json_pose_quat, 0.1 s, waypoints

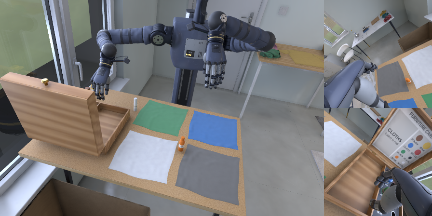R 476 -465 957, 1 -1 -100, 97 -22 1, 36, tips 15 21 125, 24 72 125, 7 73 125, -10 40 66, -21 39 60. L 611 -9 1175, 0 0 -100, -100 0 0, 96, tips 15 12 123, 21 -106 124, 4 -106 125, -13 -107 122, -28 -104 102. Base. Camera 1401 -193 1569, -81 2 -58, -4 99 9
{"right": {"position": [0.476, -0.465, 0.957], "rotation": [0.005, 0.782, 0.623, 0.002], "gripper": 0.036, "thumb": [0.015, 0.021, 0.125], "index": [0.024, 0.072, 0.125], "middle": [0.007, 0.073, 0.125], "ring": [-0.010, 0.040, 0.066], "little": [-0.021, 0.039, 0.060]}, "left": {"position": [0.611, -0.009, 1.175], "rotation": [0.000, 0.707, -0.707, -0.001], "gripper": 0.096, "thumb": [0.015, 0.012, 0.123], "index": [0.021, -0.106, 0.124], "middle": [0.004, -0.106, 0.125], "ring": [-0.013, -0.107, 0.122], "little": [-0.028, -0.104, 0.102]}, "base": [0.000, 0.000, 0.000]}

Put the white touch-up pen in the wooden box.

{"right": {"position": [0.443, -0.399, 0.957], "rotation": [-0.001, 0.732, 0.681, 0.001], "thumb": [0.015, 0.022, 0.125]}, "left": {"position": [0.611, -0.008, 1.175], "rotation": [0.000, 0.707, -0.707, 0.000]}}
